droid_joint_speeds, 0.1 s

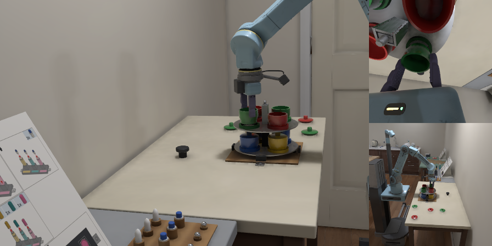R joints 29 20 21 112 -26 58 -48, 487 -94 995, -1 -1 -100, -50 87 0, 52. Torso joints 488. Base. Camera 265 1160 1287, 31 -92 -24, -95 -30 -6

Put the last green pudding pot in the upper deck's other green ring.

[-0.02, 0.05, -0.02, 0.04, 0.00, -0.11, 0.06, 0.41, 0.000, 0.000, 0.000, 0.00]
